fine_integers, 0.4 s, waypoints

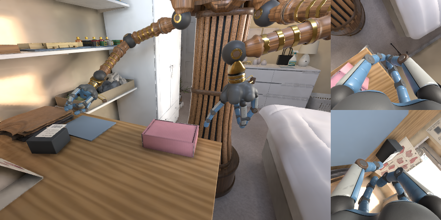R 667 -677 878, 88 6 -47, 47 3 88, 30, tips 0 -25 179, -21 0 142, 0 25 179, -49 0 179. L 559 176 915, -6 26 -96, -22 94 26, 131, tips 0 10 179, 13 -1 181, 0 -140 160, -13 0 181. Base. Camera 1193 98 1235, -84 -35 -42, -38 92 -1
66702,-67711,87842,15206,16158,9751,2961,0,-2462,17858,-2066,1,14229,-28,2459,17872,-4944,-5,17867,55938,17591,91512,3584,-30644,-4100,13100,0,1022,17864,1287,-60,18066,22,-14037,16037,-1290,-35,18055,0,0,0

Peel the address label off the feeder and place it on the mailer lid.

76121,-67058,83921,15205,16157,9751,2963,0,-2465,17861,-2014,1,14177,-28,2453,17876,-4951,-5,17861,55939,17590,91513,3583,-30645,-4077,13025,0,973,17852,960,-26,17940,40,-13988,16109,-1015,6,17855,8,4,0
